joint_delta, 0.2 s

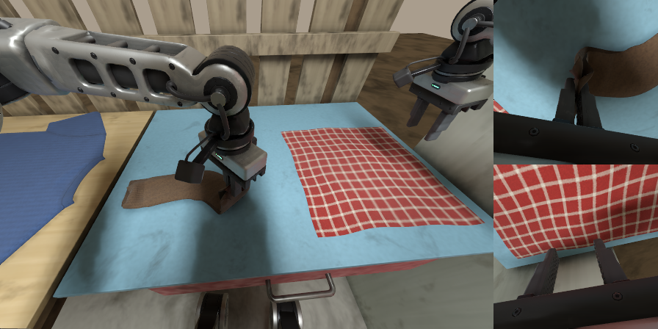R joints 107 58 -96 86 -95 104 -71, 483 -393 276, 3 -24 -97, 99 12 0, 46. L joints 104 24 -95 119 -79 86 -128, 326 42 222, 2 2 -100, 66 75 3, 5. Torso joints 289. Base. Head 3 46. Camera 120 4 505, 69 4 -72, 5 -100 0

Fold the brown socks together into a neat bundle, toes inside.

R501499500500500502501500 L496580500496517471490495 B500500500
